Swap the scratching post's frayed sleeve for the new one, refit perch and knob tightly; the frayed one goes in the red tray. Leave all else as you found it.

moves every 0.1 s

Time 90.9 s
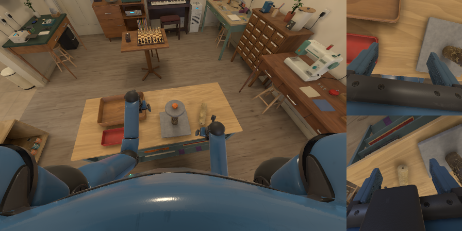C559 R551687322500597524401497511094e553652231 L444680366500597525599497514094e445648275

hold
R498501500500502502500 L502499500501500500500
R495503501500505504500 L505497500504501499500
R490505502499509508500 L510493501508502498500
R485507503498514513500 L516489502512503497500
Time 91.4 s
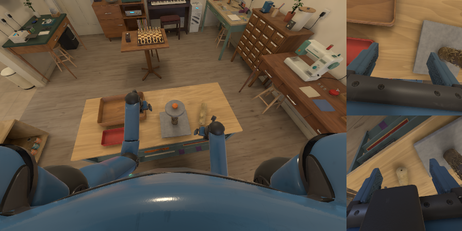C559 R548689323493597524403488522094e553652232 L447678366502594534599493512094e445649272

R482509504498518516500 L521486501516504496500
R480509504497519518500 L526482501519505495500
R480507504496520518500 L531480501519505495500
R481506504495520518500 L533480501518505496500
R482505505494519518500 L535482500515505497500
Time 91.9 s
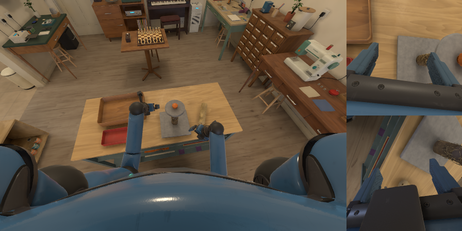C559 R537693326469592523427462557094e552652233 L463668367513577562599484499094e446652258

R482503505493519518500 L537483499511506498500
R483502505493519517500 L539486498505506500500
R484502505492519517500 L539488496500506501500
R484500505491519517500 L540491495495506502500
R485499504490519517500 L540494494490506503500
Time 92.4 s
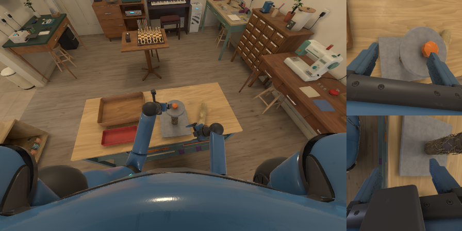C559 R528694328449582525468455584094e552652234 L485661365519576562598486487094e450652260

R487499505490518517500 L537496494487506503500
R488498506489517518500 L532497494486505503500
R488497506488517518500 L524498495488504502500
R489496506488517517500 L516499497492503502500
R490494506488517516500 L508499498496502501500
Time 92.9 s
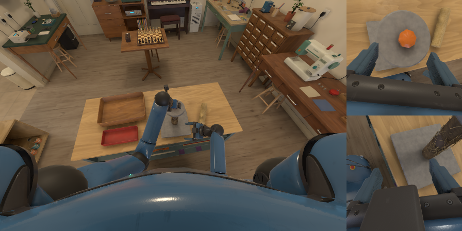C559 R521693331432568528512473596094e551653236 L499660363519588544598487482094e458648273

R491494505487516517500
R492494506487516517500
R493494507487515517500
R495493508486515518500
R496493508485515518500
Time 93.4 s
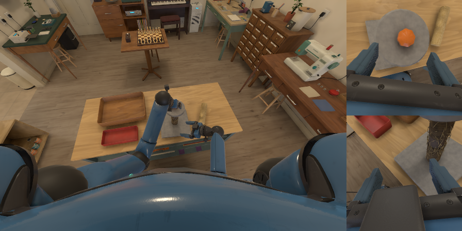C559 R517689336421552534544509589094e551653237 L499660363520588543598487482094e459647274

R497493508485514518500
R498492507486513518500
R499492508485513518500 L500500499
R500492508485512518500
R501492509485512518500
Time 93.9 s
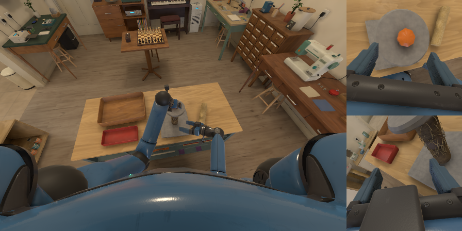C559 R517685340416534542554550568094e551653238 L499660362520588543598487482094e459647274

R502492509484512519500
R504493509484511519500
R505493509485511519500
R506492509485510519500
R507492509484510520500
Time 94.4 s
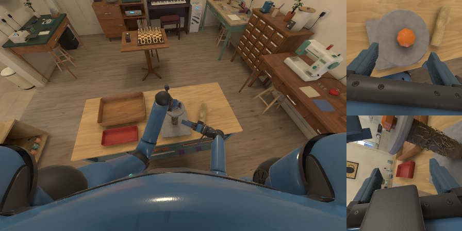C559 R519681345416517552540584536094e551653239 L499660362520588543598487482094e458647274

R508493510485509520500
R509494509485509520500
R510494509485508520500
R510495508486508519500
R509496507489506515500
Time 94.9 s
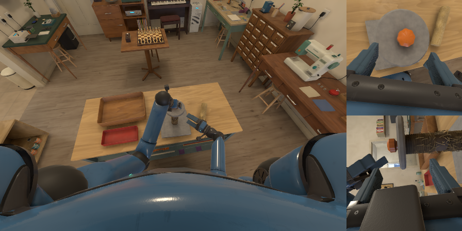C559 R524678350422503562508600505094e551653240 L499660362520588543598487482094e458647274

R506498504493504511500
R503498503496502506500
hold
hold
L500500500499500500464
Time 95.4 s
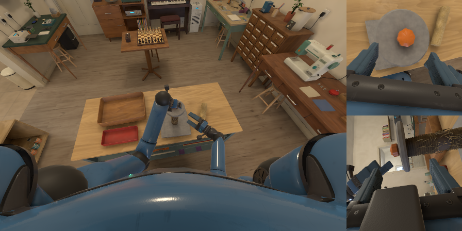C559 R526677352423500564500600500094e551653241 L499660362520588543598487482094e458647274

L501501502497500501500
L501502504495500502500
L502505506492500504500
L503508508488500506500
L504508509486500506500
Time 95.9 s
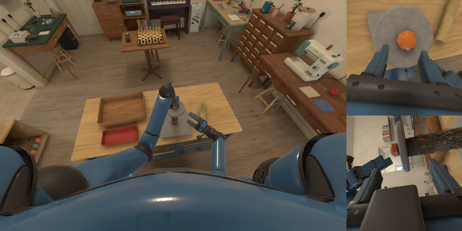C559 R526677352423500564500600500094e551653241 L500663366513595528598491484058e462643282

L505507510485500507500
L504508509485499507500
L503508508485499507500
L502509506488500505500
L502511505492500504500
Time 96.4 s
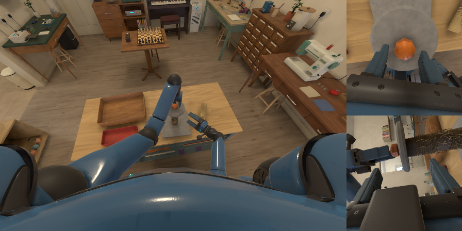C559 R526677351423500564500600500094e551653240 L502668370501600503599499486058e469632297

L501513503495500502500
L501512502
L500509501500500500500
L500506499
hold
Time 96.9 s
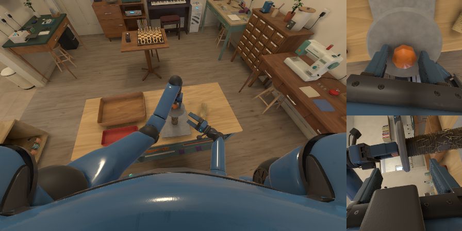C559 R526677352423500564500600500094e551653241 L502674371500600499599500486058e470630300

L500501500
L500500500500500500460
L500499500500500500460
L500499500500500500460
L500500500500500500460
